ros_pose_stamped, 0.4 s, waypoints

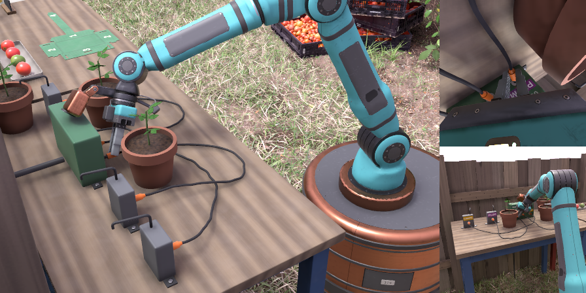R 920 -241 851, 51 32 -80, 10 90 42, 13. Camera 1392 873 1661, -49 -66 -57, -79 61 -2
pose: {position: {x: 0.9196, y: -0.2412, z: 0.8511}, orientation: {x: 0.105, y: 0.942, z: 0.197, w: 0.251}}
gripper: {position: 0.0132}

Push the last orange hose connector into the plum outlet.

pose: {position: {x: 0.9332, y: -0.2422, z: 0.8506}, orientation: {x: 0.105, y: 0.942, z: 0.197, w: 0.251}}
gripper: {position: 0.0000}
